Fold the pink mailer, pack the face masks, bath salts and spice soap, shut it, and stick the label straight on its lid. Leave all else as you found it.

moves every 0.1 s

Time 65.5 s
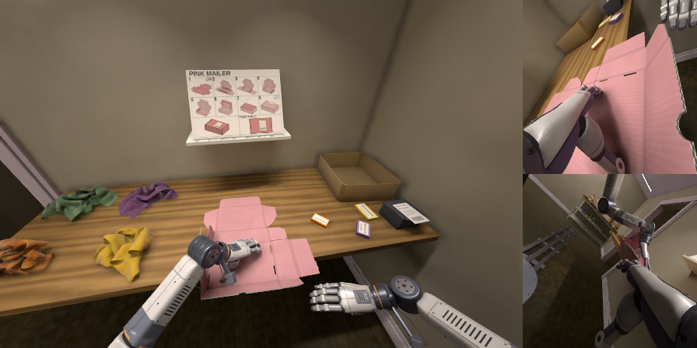C533 R557672308458590513409458496096t515464606i521629607m504630608r488631604l470624585e626605240 L481663339501600502426502433096t515538605i521370607m504368607r488369605l469375583e418633257

hold
Lt500496504
Li500501500m499506505
R500501503 Lt500496505m499506506
R499501503 Lt500495505i499500500
R484502503 Lm499507506
R467502504499499500500e495509510
R469494512
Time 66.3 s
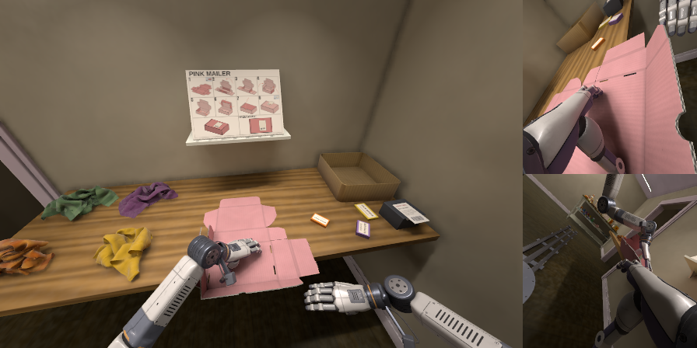C533 R550673309458590512409458496096t515464606i521629607m504630608r488631604l470624585e624607242 L481663339502600502426503433096t515537605i521370607m504368608r488369605l469375583e418634257

R486483523
R497477529500500499500 Lm500508505
R497477530
R491477528499501497500
R485477526499502496500r499500500 Lm500508506
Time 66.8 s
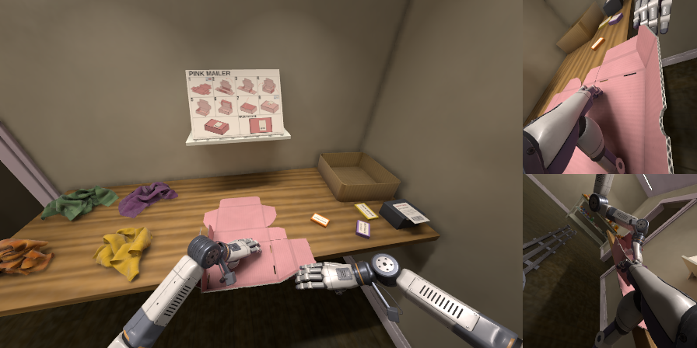C533 R545662320460591512408460496096t515464606i521629607m504630608r488631605l470624585e624606252 L481663339501600502426503433096t515538605i521370607m504368607r488369605l469375583e418633257

R478478521500503494500 Lm500509506
R473481515500505493500
R468485507499507493500
R465492499499508493500r499502499
R464500492499506496500 Lm499510506
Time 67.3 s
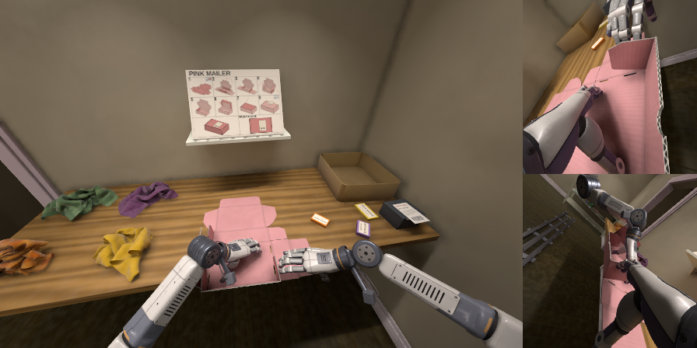C533 R531653325472595514404472505096t515464606i521628608m504630608r487631605l470624585e623605262 L481663339501600502426503433096t515538605i521370607m504368607r488369605l469375583e418633257

R465508489499503498500i500502499
R471516485i501502498
R478520482 Lt500494506
R488516486500500500500i501501499 Lm500511507
Lt499494506
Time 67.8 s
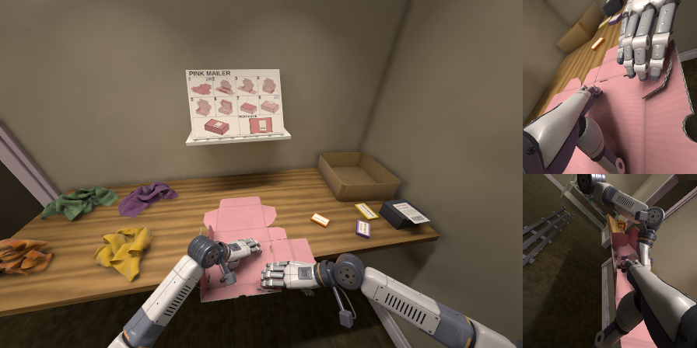C533 R519659317474596515404473508096t515464606i520630606m504630608r487631604l470624585e618612261 L481663339502600502426503433096t515538605i521370607m504368607r488369605l469375583e418633257

R505497510
R512488521
R522484524i501500501 Lm500512507
R528487519499499501500
R533494514500496503500i500499501
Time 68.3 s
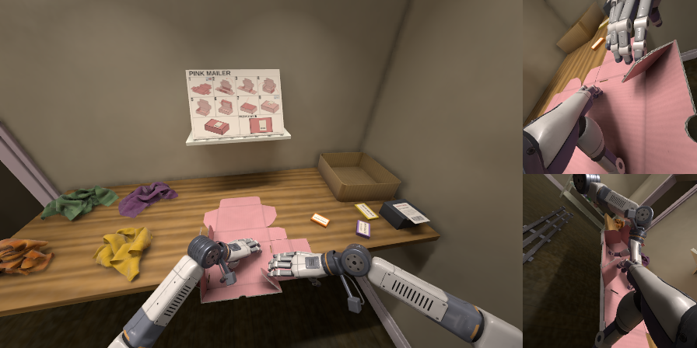C533 R526653323474595515404473507096t515464606i521631607m504630608r487631604l470624585e622607263 L481663339502600502426503433096t515538605i521370607m504368608r488369605l469375583e418633257

R535501511500493505500r500499500
R526504507500494505500 Lm500513507
hold
hold
hold
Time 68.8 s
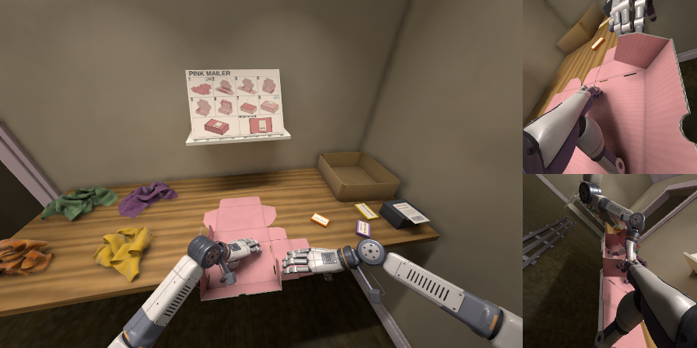C533 R536653326467594513406467500096t515464606i521630607m504630608r487630604l470624585e625603261 L481663339502600502426503433096t515538605i521370607m504369607r488369605l469375583e418633257

Lt499493506
Lm500514507
R500502503
hold
R499502503 Lm500514508
hold
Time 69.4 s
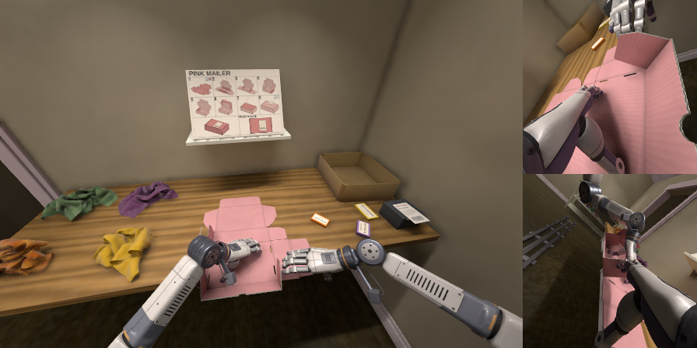C533 R536653326467594513406467500096t515464606i521630607m504630608r487630604l470624585e625603261 L481663339502600503426503433096t515537605i521370607m504369608r488369605l469375583e418633257

hold
Lm500515508
hold
R506498504498501501500
R521488509495504503500
R528481514490508506500
R520482518484512510500
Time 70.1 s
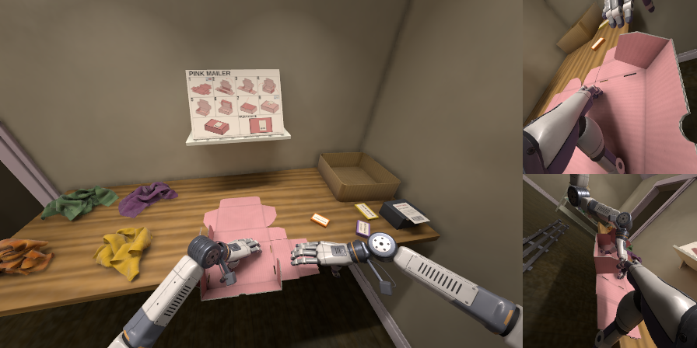C533 R544647329461592505409460515096t515464606i521630607m504630608r487630604l470624585e627599260 L481663339502600503426503433096t515537605i521370607m504369608r488369605l469375583e418634257

R506487520479515513500 Lm500516507
R498489521478516514500
R495490520477517514500
R494491519478517514500e495506504 Lt500492507m500516508
R494492519478517514500e496505504
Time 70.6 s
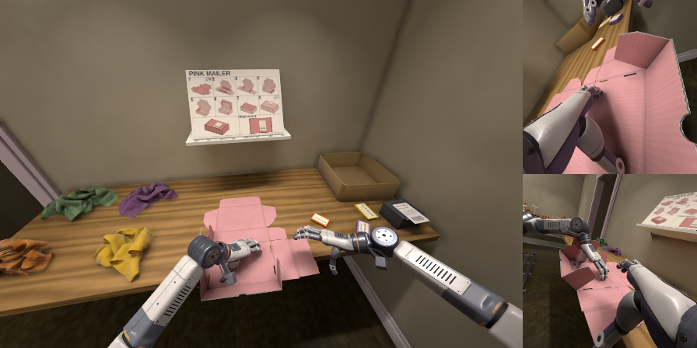C533 R541641337440579487428454552096t515464606i521630607m504630608r487630604l470624585e625603262 L481663339502600502426503433096t515537605i521370607m504369608r488369605l469375583e418634257

R495492519478516514500
R495492518477516514500
R495492518477516513500 Lm500517508
R495492519476516512500
R495493520474514510500
